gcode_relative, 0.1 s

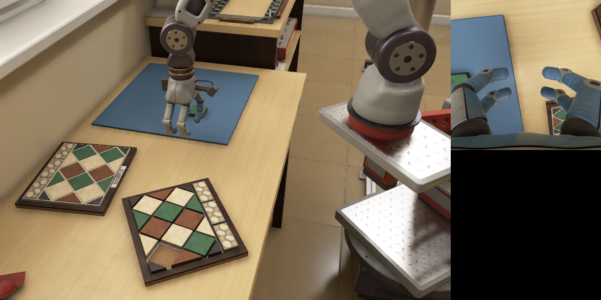R 744 -233 59, 0 1 -100, 72 70 1, 48, tips 19 -32 130, 18 32 130, -18 32 130, -18 -32 130. Base. Camera 1085 645 670, -37 -72 -59, -89 46 0

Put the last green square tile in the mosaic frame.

G91 G1 X-13.4 Y-18.8 Z0.2 A0.2 B-0.1 C0.1 S48.7
